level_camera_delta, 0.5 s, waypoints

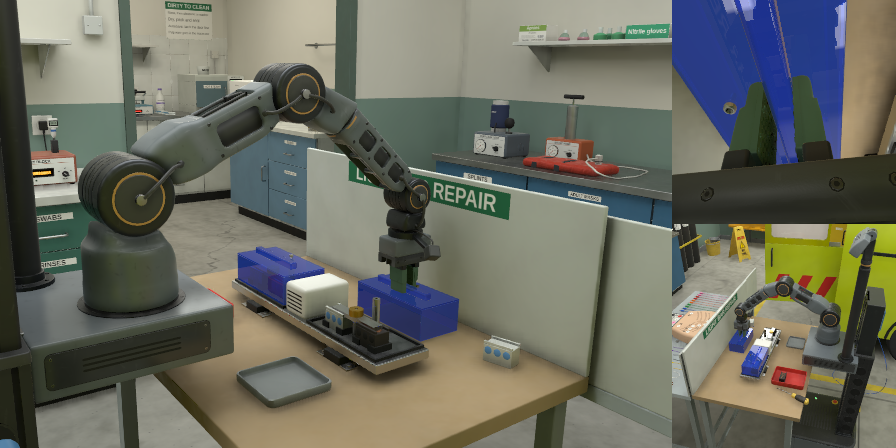R 145 431 1274, 0 100 0, -81 0 -58, 16. Base. Camera 513, 0 23 97, 100 -2 0

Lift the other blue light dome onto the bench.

R500502499500500500518 B500500500
